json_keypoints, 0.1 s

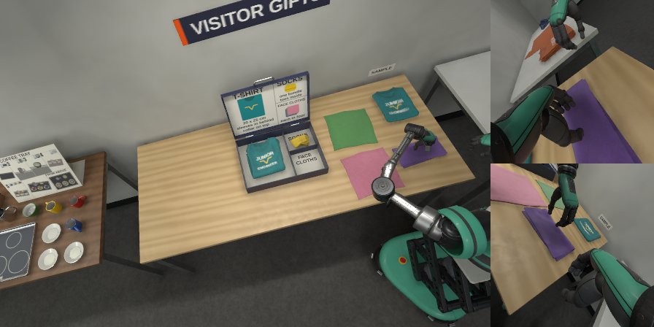R 430 -193 904, 6 2 -100, 87 48 6, 36, tips 15 21 124, 21 72 125, 4 72 125, -13 73 121, -27 75 109. L 542 17 874, 0 0 -100, -4 100 0, 46, tips 15 -16 124, 21 -77 125, 4 -78 125, -13 -77 122, -28 -80 110. Base. Camera -54 878 2270, 48 4 -87, -21 -96 -16
{"right": {"points": [423.5, -195.4, 1024.1, 406.1, -206.2, 902.7, 454.7, -179.4, 906.0], "thumb": [14.9, 21.3, 124.4], "index": [20.6, 71.7, 125.2], "middle": [3.9, 72.0, 125.2], "ring": [-12.7, 72.9, 121.4], "little": [-27.3, 74.5, 109.0]}, "left": {"points": [541.8, 18.0, 994.1, 540.8, 50.6, 874.0, 543.3, -15.6, 874.2], "thumb": [14.9, -16.2, 124.1], "index": [20.8, -77.2, 125.4], "middle": [4.1, -77.6, 125.1], "ring": [-12.5, -77.4, 121.7], "little": [-27.6, -79.6, 109.5]}, "base": [0.0, 0.0, 0.000]}

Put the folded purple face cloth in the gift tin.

{"right": {"points": [423.8, -195.2, 1024.2, 406.4, -206.0, 902.7, 454.9, -179.3, 906.1], "thumb": [14.7, 21.4, 124.1], "index": [20.7, 71.7, 125.2], "middle": [3.8, 72.7, 125.5], "ring": [-13.0, 72.2, 121.4], "little": [-27.3, 74.6, 109.0]}, "left": {"points": [542.0, 18.1, 991.7, 540.9, 53.1, 871.5, 543.7, -18.3, 871.9], "thumb": [14.9, -12.2, 124.1], "index": [20.8, -81.2, 125.5], "middle": [4.1, -81.6, 125.1], "ring": [-12.5, -81.4, 121.7], "little": [-27.6, -83.6, 109.5]}, "base": [0.0, -0.1, 0.000]}
